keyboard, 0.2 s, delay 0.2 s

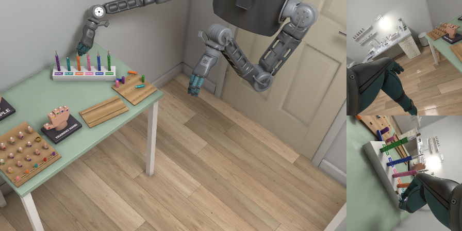R -369 1451 1627, -58 81 -10, 17 -1 -99, 2, tips 15 34 124, 16 58 126, 6 44 65, -10 43 57. L 190 1233 1232, 0 100 0, 52 0 85, 96, tips 15 12 123, 21 -106 124, 4 -106 125, -13 -107 122. Base. Camera 2301, 5 76 65, 100 -7 0

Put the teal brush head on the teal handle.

R> a2 r10 s4 e7 l5 x2 ring 0 -1 0
